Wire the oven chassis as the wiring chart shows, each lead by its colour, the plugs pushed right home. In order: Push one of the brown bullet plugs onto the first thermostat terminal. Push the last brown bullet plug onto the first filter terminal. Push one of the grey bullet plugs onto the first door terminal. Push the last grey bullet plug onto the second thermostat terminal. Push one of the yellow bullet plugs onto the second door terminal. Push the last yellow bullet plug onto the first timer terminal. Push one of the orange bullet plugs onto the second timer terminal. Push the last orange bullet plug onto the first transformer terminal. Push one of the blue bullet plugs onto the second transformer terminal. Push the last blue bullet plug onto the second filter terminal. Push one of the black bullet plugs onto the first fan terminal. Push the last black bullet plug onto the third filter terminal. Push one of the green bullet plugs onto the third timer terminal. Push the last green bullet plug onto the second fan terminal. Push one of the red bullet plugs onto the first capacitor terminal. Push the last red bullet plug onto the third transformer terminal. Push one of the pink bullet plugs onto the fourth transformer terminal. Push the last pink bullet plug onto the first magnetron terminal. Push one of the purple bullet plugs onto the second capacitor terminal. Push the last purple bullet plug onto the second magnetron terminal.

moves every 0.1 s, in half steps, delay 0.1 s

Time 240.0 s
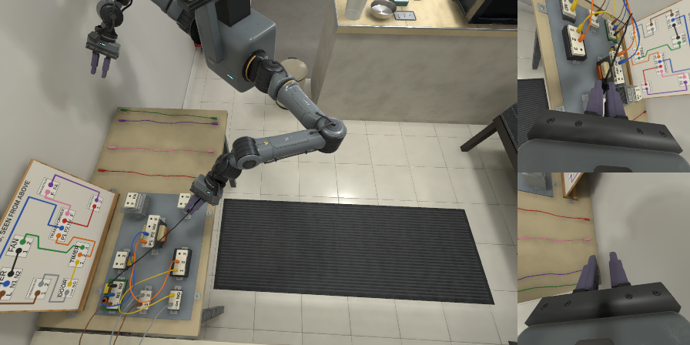C564 R345672434455572446414448502023e354628540 L437707312433559454426445537010e554674366

L531500494500496500500 B500500488
L529500495500496500500 B500500488
L526500495500496500500 B500500489
L524500495500496500500 B500500490
L524500495500496500500 B500500490
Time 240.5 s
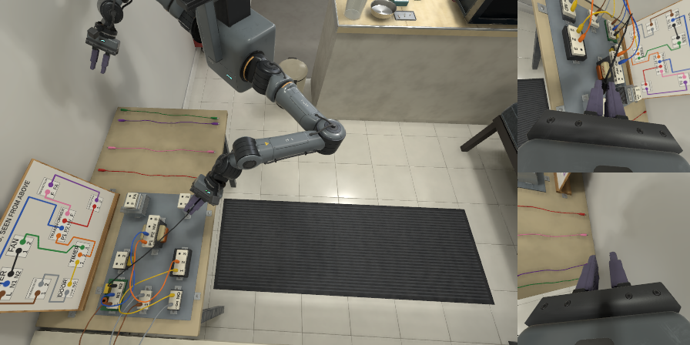C564 R343672440453572448415448506023e357628545 L437707312433559454426444537010e554676365

L522500497500496500500 B500500491
L520500497500496500500 B500500492
L517500497 B500500493
L515500496500498500500 B500500493
L514500498 B500500494
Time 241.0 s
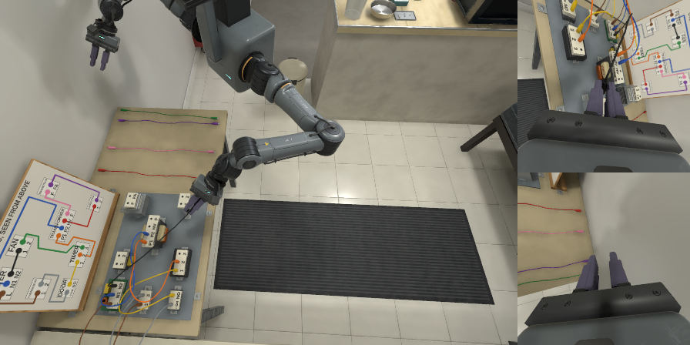C564 R342672444451572450415448509023e359628549 L436707312433559454426444537010e553678365

L511500498500498500500 B500500495
L511500498 B500500496
L508500498500498500500 B500500497
L506500499
B500500499
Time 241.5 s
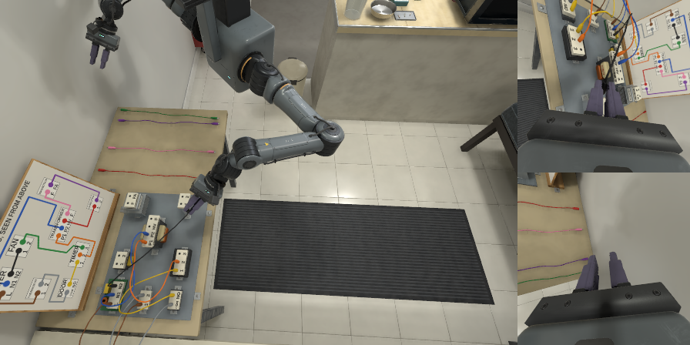C564 R341672446450572451415448510023e360628551 L436707312433559454426444537010e553678365

L503500499
hold
hold
hold
R501502498499502497500 L476490511498502499500
R502504494497506493500 L449482519494504498500
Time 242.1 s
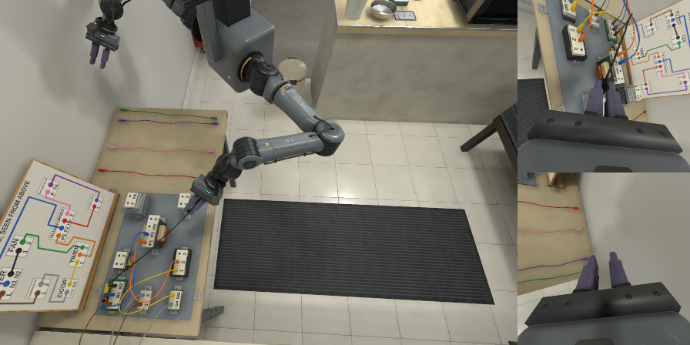C564 R341672446450572451415448510023e360628551 L437707312433559454426444537010e553678365

R501506491497508491500 L424478524491502496500
R501508491495508489500e504492493 L410476526489502495500
R503506492495510489500e511486495 L402482521488500492500
R504506493495510489500e508488491 L400488513487498491500
R503506492497510491500e504492491 L399500500484494487500
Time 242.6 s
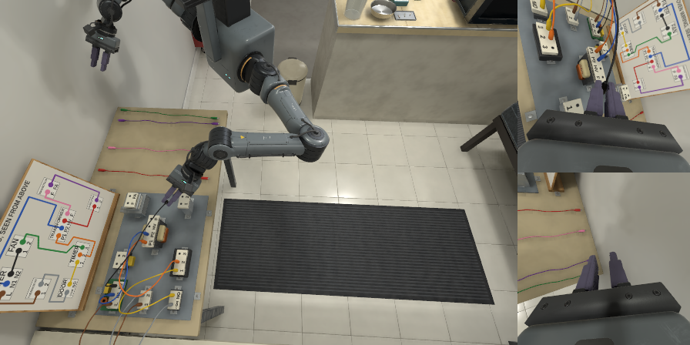C564 R342674444453574452412456519023e361626549 L416701318435558451424451543010e535671355

R500504493498510492500 L402510488482490483500
R502504494497508493500 L409520475479486481500e365466486
R501504496498508496500 L418526464477482480500
R501504498499508497500 L434530456477482477500
R502502497501506496500 L445534449477482477500
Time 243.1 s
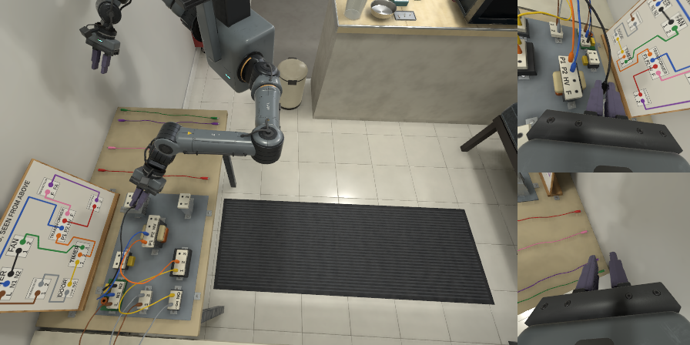C564 R342676442454576455412463528023e361624545 L388706312452556433412475541010e492661350

R502500497501506496500 L458536441476482479500
R499500497499506497500 L469540438476482479500
R498502499498506499500 L482538445482486483500
R500502500498504499500 L492532458489492491500
L499520476
